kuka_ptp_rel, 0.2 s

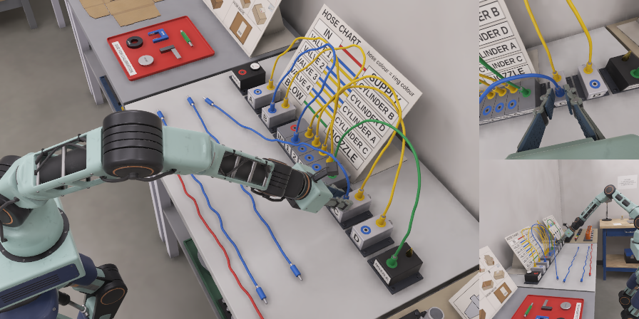R joints 45 48 33 99 28 -4 -60, 710 -181 80, 72 1 -70, 1 -100 1, 24. Torso joints 376. Base. Camera 149 -757 1121, 29 58 -76, 90 -44 0

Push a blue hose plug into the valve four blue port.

PTP_REL {A1 0.42, A2 -0.16, A3 0.29, A4 0.32, A5 -0.15, A6 -0.04, A7 -0.03}
